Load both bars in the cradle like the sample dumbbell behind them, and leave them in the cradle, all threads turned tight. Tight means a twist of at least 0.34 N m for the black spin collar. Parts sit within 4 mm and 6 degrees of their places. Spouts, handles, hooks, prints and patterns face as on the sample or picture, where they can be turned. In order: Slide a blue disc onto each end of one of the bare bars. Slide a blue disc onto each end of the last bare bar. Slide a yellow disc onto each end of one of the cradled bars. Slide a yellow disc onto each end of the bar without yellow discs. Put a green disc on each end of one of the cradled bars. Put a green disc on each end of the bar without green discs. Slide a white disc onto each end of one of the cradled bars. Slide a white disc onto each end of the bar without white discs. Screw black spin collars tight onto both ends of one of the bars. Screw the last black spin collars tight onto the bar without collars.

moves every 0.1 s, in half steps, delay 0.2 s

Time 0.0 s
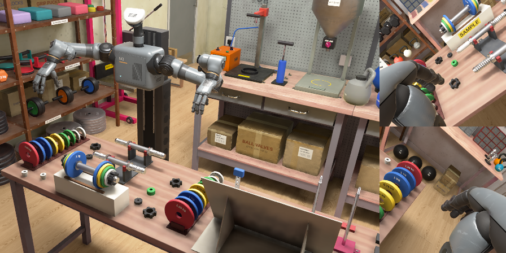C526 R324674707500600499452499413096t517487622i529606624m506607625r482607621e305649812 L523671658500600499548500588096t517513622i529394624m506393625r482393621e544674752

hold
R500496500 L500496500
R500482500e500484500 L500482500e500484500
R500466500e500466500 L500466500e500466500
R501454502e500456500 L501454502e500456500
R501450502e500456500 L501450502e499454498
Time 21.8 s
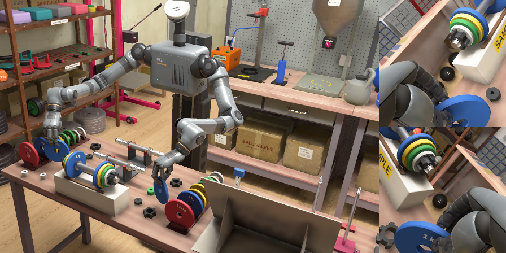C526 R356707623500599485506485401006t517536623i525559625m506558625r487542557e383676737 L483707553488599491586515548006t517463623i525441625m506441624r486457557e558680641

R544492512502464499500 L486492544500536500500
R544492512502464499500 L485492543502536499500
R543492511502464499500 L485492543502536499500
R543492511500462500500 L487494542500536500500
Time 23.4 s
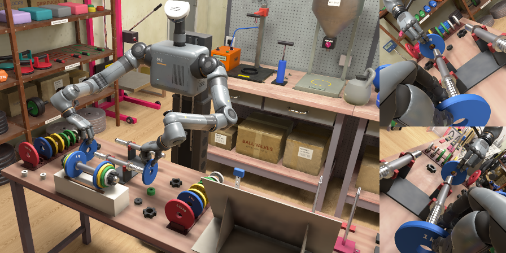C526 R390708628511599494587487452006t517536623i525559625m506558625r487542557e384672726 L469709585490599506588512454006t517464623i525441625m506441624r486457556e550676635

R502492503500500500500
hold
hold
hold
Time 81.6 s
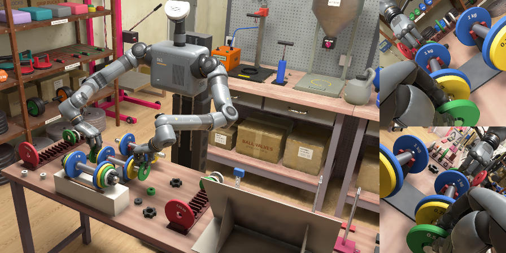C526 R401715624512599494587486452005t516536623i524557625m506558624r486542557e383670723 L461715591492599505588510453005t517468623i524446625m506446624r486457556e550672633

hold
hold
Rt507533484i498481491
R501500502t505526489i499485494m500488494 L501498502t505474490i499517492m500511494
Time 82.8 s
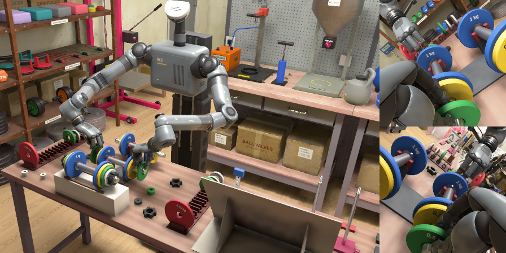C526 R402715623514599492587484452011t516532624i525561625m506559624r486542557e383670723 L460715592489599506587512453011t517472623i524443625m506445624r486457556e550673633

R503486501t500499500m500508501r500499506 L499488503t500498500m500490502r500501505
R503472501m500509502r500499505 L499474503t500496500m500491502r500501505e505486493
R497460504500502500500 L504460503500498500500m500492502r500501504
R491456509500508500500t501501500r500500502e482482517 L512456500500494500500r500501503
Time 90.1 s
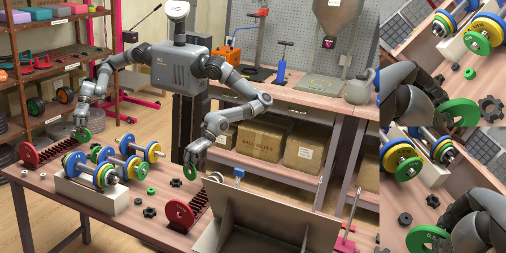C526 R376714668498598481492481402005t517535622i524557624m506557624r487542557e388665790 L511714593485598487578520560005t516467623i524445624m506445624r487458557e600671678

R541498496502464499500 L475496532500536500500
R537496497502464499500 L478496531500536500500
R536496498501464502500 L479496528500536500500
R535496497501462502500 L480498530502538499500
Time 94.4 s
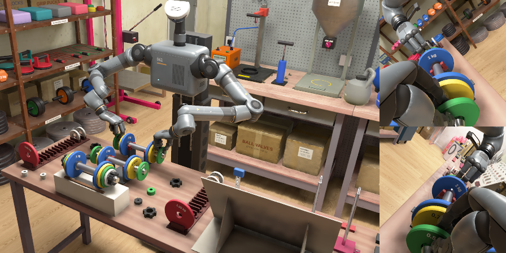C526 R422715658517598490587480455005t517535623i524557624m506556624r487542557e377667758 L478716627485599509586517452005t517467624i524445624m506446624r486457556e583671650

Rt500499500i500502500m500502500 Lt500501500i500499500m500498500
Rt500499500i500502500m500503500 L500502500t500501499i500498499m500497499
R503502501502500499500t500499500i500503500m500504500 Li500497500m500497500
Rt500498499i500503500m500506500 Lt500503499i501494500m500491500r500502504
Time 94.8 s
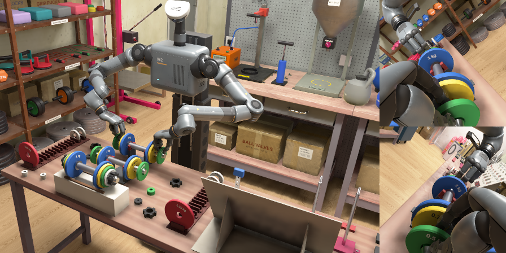C526 R422715658517598490587480456010t517532623i525559624m506556624r487542557e377668758 L478716627485599508586517452010t517470624i524443625m506445624r486457556e583671650

R502500499t500498499 L500498500t500502500m500490501r500503506
R502490499m500507501 L500488500t500501500m500489501r500502507
R500476500t500501500 L501476502t500498501i500498500m500490502r500501506
R497462504t500501500m500506502 L503462501m500492502r500500504
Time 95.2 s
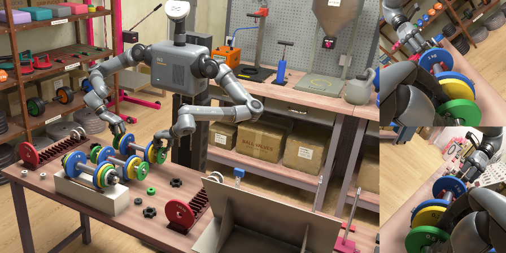C526 R422715658518598491587480455014t517529622i525562624m506558623r487542557e377668758 L478716627485598509586517452017t517473623i525437625m506440623r487460561e583671650

R490456506501500502500 L507456496499500498500t500498500r500500503
R470470512503502505500r500499501 L526470481497498495500m500501500
R450488521505504509500t500500501i500501500m500499500r500499505 L546488468496498493500m500504500
R431500532506504510500r500498506e489462529 L564500455495496491500m500505500e527464508
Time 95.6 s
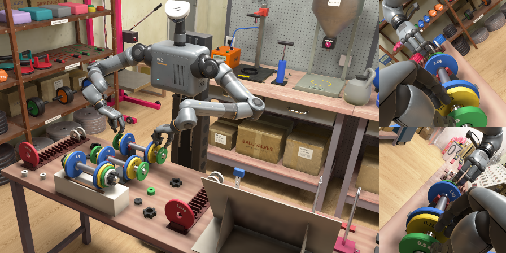C526 R420707659517598491587481455017t517530622i525562624m506565625r487542557e376665759 L480708626486599508586516452020t517470624i525436625m506431625r487460566e584668649

R416504538507504512500i500501500r500499506 L576504447493496488500m500503500
R411504538508506514500i500501500r500500505 L579504445492496486500
R409506539510506513500 L579504445492494486500
R409504539510506513500r500500502 L579504445493494488500
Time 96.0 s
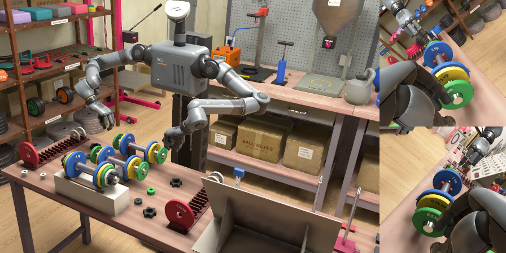C526 R404707666508600495587490451017t517530623i525563624m506563624r487540564e374657765 L494708616493600503589508454018t517470623i525436625m506436625r487460566e590661651

R411504538508506514500 L579506445493496488500
R411504538509506516500 L581506444492496486500
R410504541509504516500 L581506444492496486500
R411508538508504514500e499472510 L579508445492494486500
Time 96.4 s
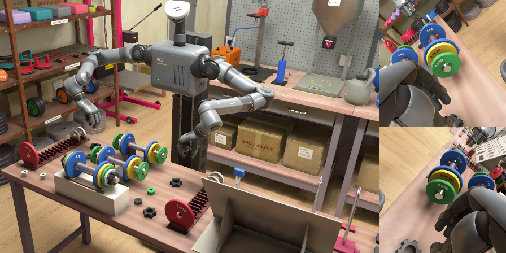C526 R384708675498600500585502447017t517530623i525564624m506563624r487540566e373650771 L512709604502600498591497458018t517470623i525436625m506436625r487460566e594655653

R414514539508506514500 L577514446492494486500
R427526534508506514500 L566526454492496486500e501490497
R444540527509504511500 L552538466493496488500e498498497
R466536517505504509500 L534536479495496491500e500500500
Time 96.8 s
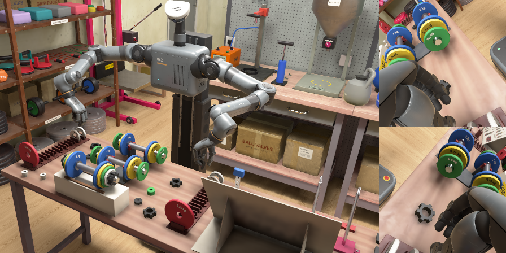C526 R364710683488599506582514444017t517530623i525564624m506563624r487540566e373644774 L530711592512599492591486462018t517470623i525436625m506436625r487460566e596651654

R482526508504502507500 L517526490497498495500e496506497
R494514506 L507512496e498506501
L502504499
hold
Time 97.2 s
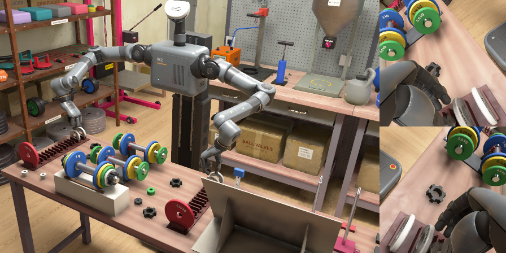C526 R357717686482598511579521443017t517530623i525564624m506563624r487540566e373646774 L536718588518598490591480464018t517470623i525436625m506436625r487460566e596651654

hold
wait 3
L497500499
hold
L500500500
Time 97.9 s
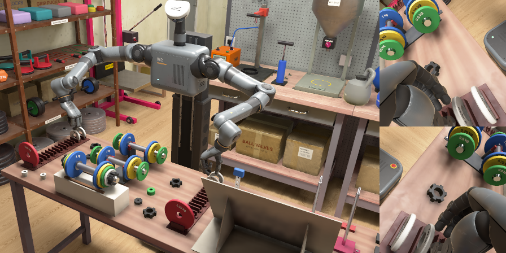C526 R357717687482598511579521443017t517530623i525564624m506563624r487540566e373646773 L537718588518598490591480464018t517470623i525436625m506436625r487460566e596652654

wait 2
Lt500501501i500498501m500501499
Lt499510502i501488503m500508494
Lt499525502i502473502m500518477
Lt500535499i503466499m500517463
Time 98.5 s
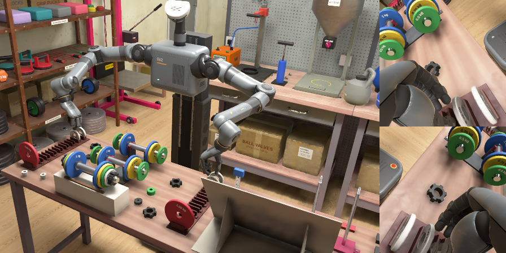C526 R357717687482598511579521443017t517530623i525564624m506563624r487540566e373646773 L536718588518598490591480464019t517471624i525434625m506437624r487460566e595652654

Lt501532496i503472496m500509463
Lm500503477
Lm500502491
Lm500501495
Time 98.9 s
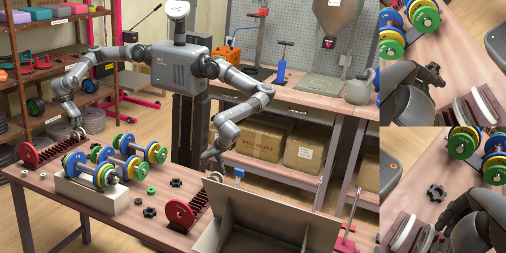C526 R357717687482598511579521443017t517530623i525564624m506563624r487540566e373646773 L536718588518598490591480464064t517507623i529398625m506456583r487460566e595652654

hold
hold
Rt500499500i500501500
Rt500493501i501508502m500495497
Rt499479502i502523503m500484482
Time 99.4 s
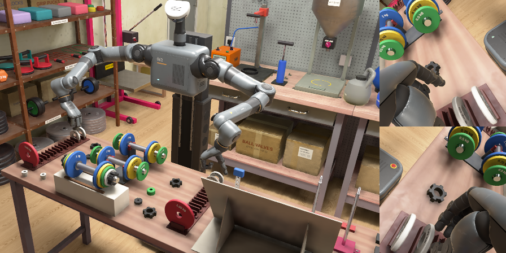C526 R357717687482598511579521443017t517530623i525564624m506563624r487540566e373646773 L536718588518598490591480464069t517513622i529398625m506457576r487460566e595652654

Rt500468501i503533501m500480464
Rt500468498i503531497m500488460
Rt500476496i502519496m500498473
Rm500501487
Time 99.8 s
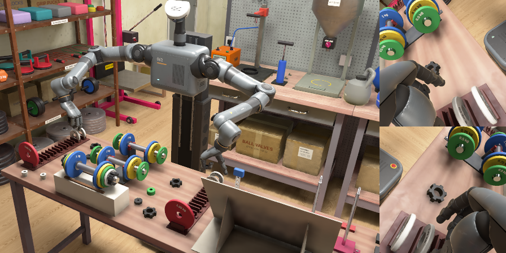C526 R357717687482598511579521443040t517511626i527587628m506547604r487540566e373646773 L536718588518598490591480464069t517513622i529397625m506457576r487460566e595652654

Rm500500495
hold
hold
R499508498t500511502i499495502m500500499 L500508500t500489502i500504501
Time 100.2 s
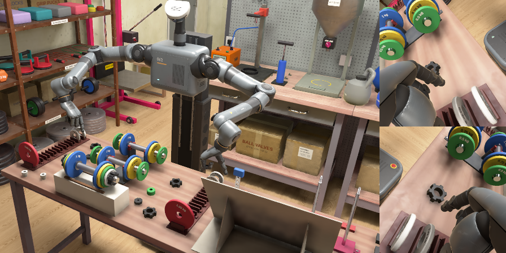C526 R357717687482598511579521443071t516488622i529605624m506544576r487540566e373646773 L536718588518598490591480464069t517513622i529397625m506457576r487460566e595652654

R499520498498500501500i499490501 L501518502i499509501
R497536499t500507501i499492501 L502534503t500485503i500508502m500500498r500500499
R498546501t500512501i499492502m500500499r500500499 L504544503t500497500i501496498m500500499r500500501
R500546500t500501500i500499500m500499500r500500501 L503544501i501495498
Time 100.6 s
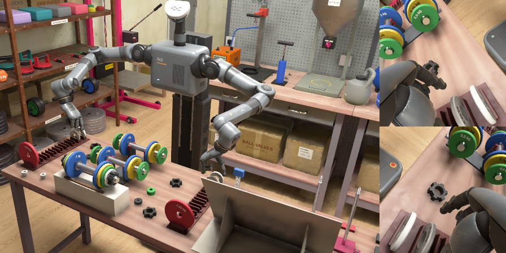C526 R357720686482598510579521443057t517497624i528597625m506544575r487540566e374647773 L537721588518598490591480464055t517503624i528407627m506457575r487460566e595653654

R500542500t500505501i499493501m500500499r500501500 L500540500i501495498r500500501
R500534500t501515501i499482500m500500497r500500498 L500532500i501497498
R502522499t500497499i500502499m500500501r500500501 L501522502i501496498
R500510500t500502500i500501500m500500501r500499500 L500510500i501496498
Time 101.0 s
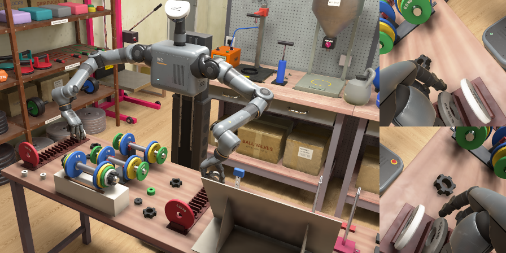C526 R357730686482598510579521443048t517502624i528591626m506544574r487541566e374652772 L537730588518598490591480464053t517501624i528407627m506457574r487460567e594657654

Rt500503500i500501500m500500497r500500497 Lt500494501i500497500r500500499
Rt500495499i500504499m500500501r500500501 Lt500479501i499512501m500500498r500500497
R500500500t500493499r500500501 Lt500501500i501497498m500500501r500500499
Rt500493499r500500502 L501500502i501495498r500500501
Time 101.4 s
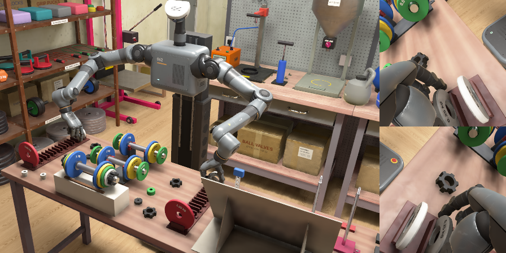C526 R357732686482598510579521443045t517505625i527589626m506544572r487540564e375654771 L537732588518598490591480464050t517498624i528406627m506457574r487460567e593659654

Rt500501500i500500499 Lt501501500i501493499m500500501r500500501
R500502500t500509500i499493500 L500500500t500489500i500505501m500500498r500499498
Rt500512500i499488500 L500502500t500481500i499514502m500500497r500500497
Rt500501500i500498500 L500502500t500504499i500500498m500500501r500500501
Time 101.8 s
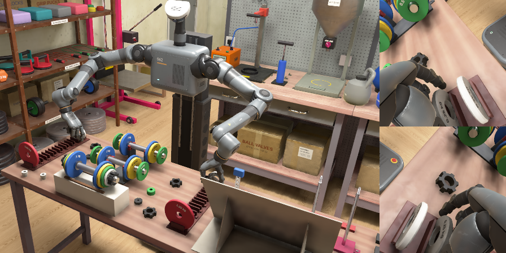C526 R357732686482598510579521443052t517500624i528592625m506543575r487540566e375654771 L537732588518598490591480464050t517497624i528404626m506457575r487460566e593659654

Rt501503500i500496500m500500499r500500499 Lt500504499i501495498
Rt501509500i500491500m500500497r500500497 Lt500497500i500497500m500500501r500500501
Rt501515500i499485499 Lt500485499i499509501m500500497r500500497
Rm500500497r500500497 Lt501481499i499515501
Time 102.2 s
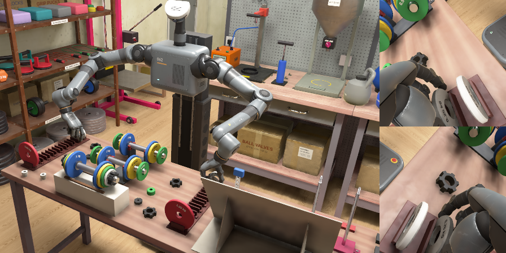C526 R357733686482598510579521443044t517505624i527586625m506544575r487540566e375654771 L537732588518598490591480464047t517495624i528407625m506457575r487460566e593659654

Rt501517499i499484498m500500497r500500497 Lm500500497r500500497
Ri499484499m500500497r500500497 Lt501485499i499511500m500500497r500500497
Rm500500497r500500497 L498498501m500500497
R500488500m500500497r500500497 L498490501m500500497r500500497
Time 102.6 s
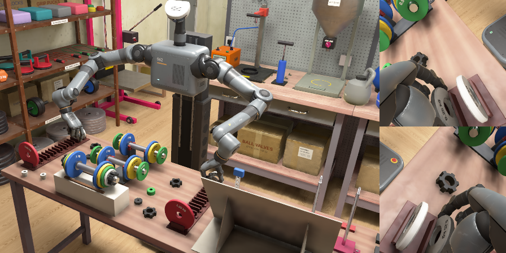C526 R357733686482598510579521443041t516507624i527584625m506544571r487540562e375654771 L537732588518598490591480464039t516490624i527411626m506457571r487460563e593659654

R500476500 L498478501m500500497
R502462499500502500500m500500497r500501498 L498460501500498500500i499512500m500500497r500499497
R507452496500504500500 L495452503500496500500
R521460488498510501500 L479462512500492500500t502487499i499513500m500500497
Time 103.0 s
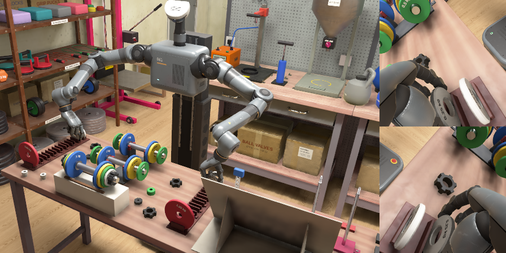C526 R357730686482598510579521443041t516507624i527585625m506544567r487540558e374653772 L537729588518598490591480464039t516489624i527410626m506457567r487460559e594658654

R538476479500516500500m500501498r500501499 L462478521500484500500m500499498r500499499
R558486465500524500500 L441488530500474500500e506490503
R570490457500532500500 L428492535500468500500
R566492454499536498500 L426494532500466500500
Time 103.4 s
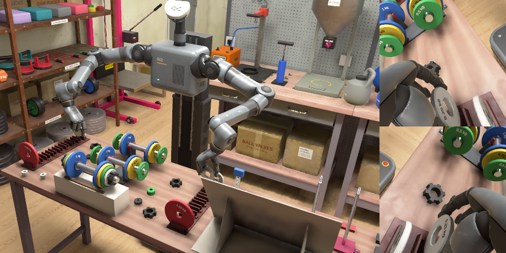C526 R363722683482598512573521435041t516508624i527585625m506544564r487542557e374649773 L531723591519598492594479473039t516489624i527410626m506456564r487458557e595655655

R556492453497536499500 L431494520500466500500
R543494451498536501500 L437496510500464500500
R533496452500536500500 L442498503500462500500
R524496452500536500500 L447498495500464500500
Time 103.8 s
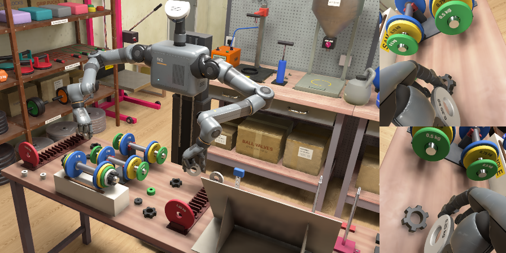C526 R377721673486598515554520418041t516508624i527585625m506545564r487542557e374652771 L515722597521598497598479498039t516489624i527410626m506456564r487458557e594656654

R519496453500536500500 L449498491500464500500
R515496453498538501500t503515499r500501500 L453498490501464502500
R513498454498538501500 L454498487501464502500t504487499m500499499r500499499
R513498454498536501500e505526463 L456498486500462500500
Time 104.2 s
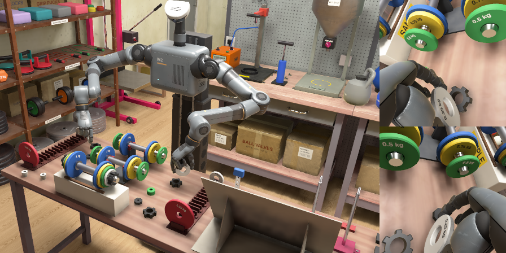C526 R382721662491598519530521407041t516508624i527585625m506545564r487542557e374659765 L504722596521598503594479525039t516489624i527410626m506456564r487458557e590662651

R513498454500536500500e505524460 L456498486500462500500
R511498455500536500500 L456498486500464500500
R511498455500536500500 L456498486500464500500
R511498455498536501500 L456498486497464499500t501487499
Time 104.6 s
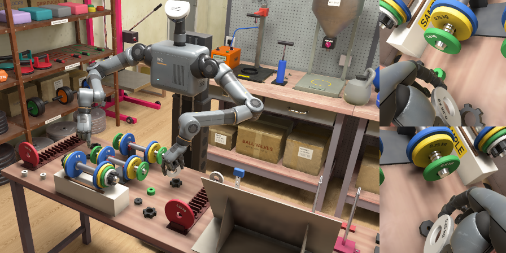C526 R385721652497598521503521402041t516507623i527585625m506545564r486543557e376665757 L494722593519598509584479551040t518489624i527410626m506455563r486457556e582668648

R511498455498536501500 L456498486497464499500
R513498454500536500500 L456498486500464500500
R513496454500536500500 L456498486500464500500
R511498455498536501500 L457498485500466500500
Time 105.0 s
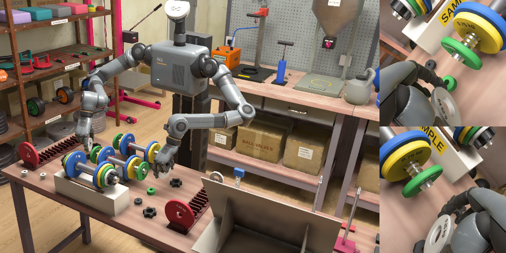C526 R387721642503598521476521405041t516507623i527585625m506545564r486543557e378671747 L484722589516598513566479572040t517489624i527410626m506455563r486457556e573674645

R512498456498534501500 L458498487500466500500
R512498464500530500500 L464498488498470501500
R509498470500524500500 L469498490498476501500
R504498479498516501500 L478498494499482498500
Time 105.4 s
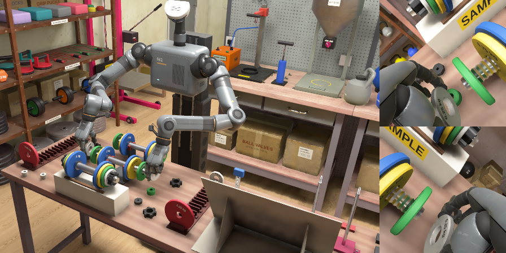C526 R390721632508598519452521415041t516508623i527585625m506545564r486543557e383676735 L474722586512598517545479587040t517489624i527410626m506455563r486457556e561679641

R503496489498510501500 L487496498499490498500
R503498496 L496496500498496501500
hold
hold
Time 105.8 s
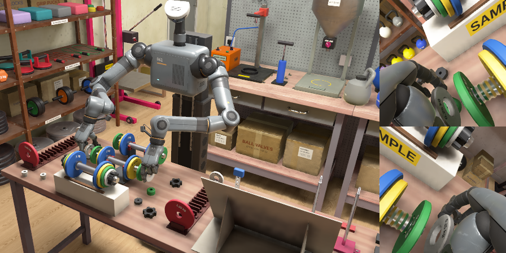C526 R391721628510598518443520421041t516508623i527585625m506545564r486543557e386677729 L470722585511598518535479591040t517489624i527410626m506455563r486457556e554680640

L500498500
R501498502 L498498501
R507502501500502500500 L493498508499500498500
R513506499 L490498515498498497500
R520506496 L483498519498498497500
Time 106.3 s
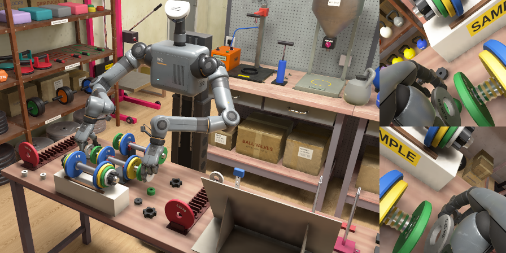C526 R391721628510598518443520421041t516508623i527585625m506545564r486543557e386677729 L470722585510598518535480591040t517489624i527410626m506455563r486457556e554681640

R525504491 L477498520
R525500488 L476498518
R525498488 L477498515
R531498482 L471498518
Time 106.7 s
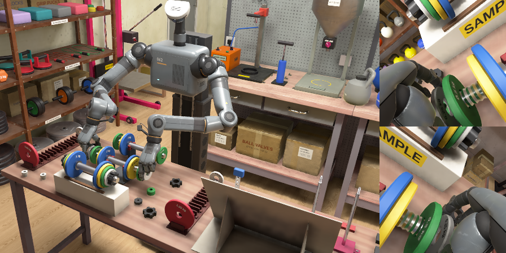C526 R395722627510598518442520421041t516508623i527585625m506545564r486543557e387678727 L466722588512598517534480592040t517489624i527410626m506455563r486457556e551682640

R535498481 L464498522500500500500
R531498485 L469498518
R520496491 L479496512
R511496496t504515500 L490498508
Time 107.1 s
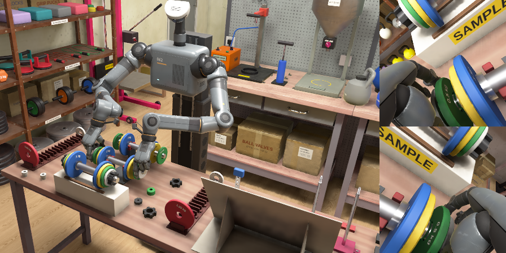C526 R401722623510598518442520421041t516508623i527585625m506545564r486543557e390679723 L460722592512598517533480592040t517489624i527410626m506455563r486457556e547683640

hold
hold
hold
R500498500
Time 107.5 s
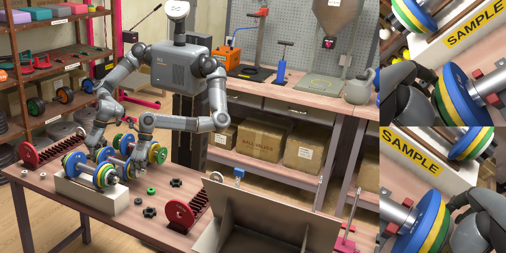C526 R404722622510598518442520421041t517507624i527585625m506545564r486543557e391680721 L457722593512598517533480592040t517489624i527410626m506455563r486457556e544683640

hold
R501500502t501508500i499491500 L501500502t501494500i500507501
Rt500501500i500501500 Lt500501500i500501500
R501500502t500499500 Li500499500
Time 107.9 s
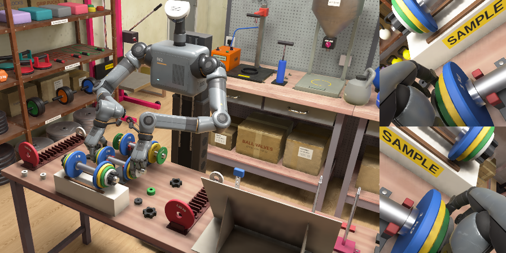C526 R404722622510598518442520421041t517507624i527585625m506545564r486543557e391680721 L457722593512598517533480592040t517489624i527410626m506455563r486457556e544683640

Rt500498500i500501500 Lt500502500i500499500
Rt500498500i500501500 Lt500502500i500498500
Rt500497500i500502500 Lt500503500i500498500
Rt500492500i500506500m500499504r500499504 Li500498500
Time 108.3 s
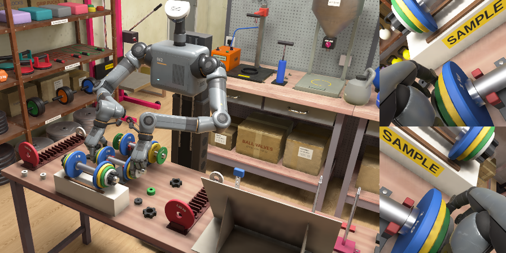C526 R404723622510598518442520421044t517506624i527588625m506545564r486543557e391680721 L457722593512598517533480592043t516491624i528407626m506455563r486457556e544683640

Rt500493500m500499507r500499505
R495498503t500496500m500499507r500499505e492494502 L505500497
R484496509m500500506r500499505 L516496491
R472494520500498500500m500500504r500499504 L532492487500504500500t500505500m500501503r500501503
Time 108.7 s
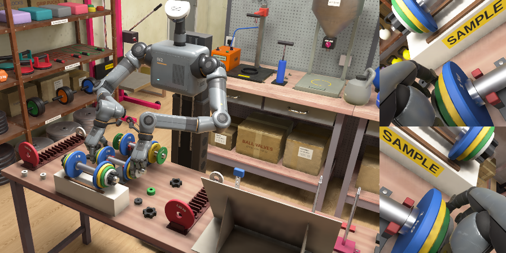C526 R404722622510598518442520421054t517498624i528594625m506543569r487542561e391680721 L457722593512598517533480592046t516493624i528405626m506455563r486457556e544683640

R461492533500492500500r500499504 L549492484500510500500t500508500m500502507r500502506
R459492546500482500500m500500502 L559492490500518500500i500500499m500502507r500502507
R467496552500472500500 L562494500500526500500t501504500i500501499m500500507r500501506e569482505
R474496556500466500500 L561496507500532500500m500499505r500501504
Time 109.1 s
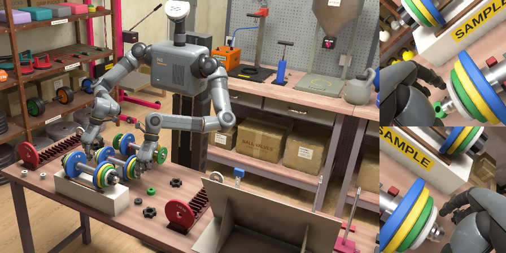C526 R397721627509598518446520419054t517498624i528594625m506543574r487540566e388678726 L466721591513598516538480590051t516499624i528405626m506457568r487459560e550682640

R475496558502464499500 L562496509503536501500r500500503
R473496558502464499500 L563496511503536501500m500500502r500500502
R474498560500464500500 L564496508500536500500
R474496560500464500500 L564496508500536500500
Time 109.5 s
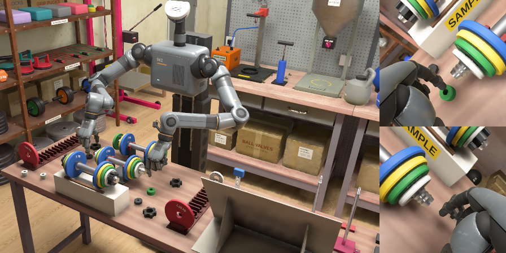C526 R391720639504598520468520407054t517498624i528594625m506543575r487540567e381675740 L479720592517598513559479578053t517501624i528406625m506456574r487460566e565678643

R475496558502466499500 L562496509503536501500
R475498558502464499500 L564498508503536501500
R473498558502464499500 L564498508500536500500
R473496558500464500500e487446555 L565496510500536500500
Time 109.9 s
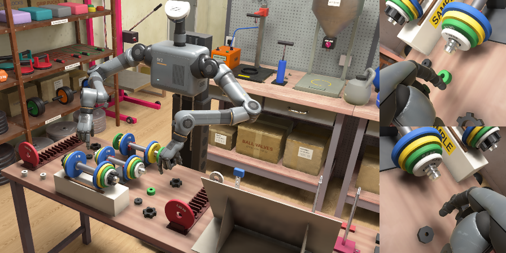C526 R385720652499598520494520402054t517498624i528594625m506543575r487540567e377668754 L493719594520598509579479558053t517501624i528406625m506456575r487460567e580671647

R474496560500464500500e491446551 L565496510503536501500
R474498560502464499500 L564496508503534501500
R474498560502464499500 L564498508500534500500
R473496558502464499500 L564498508500536500500
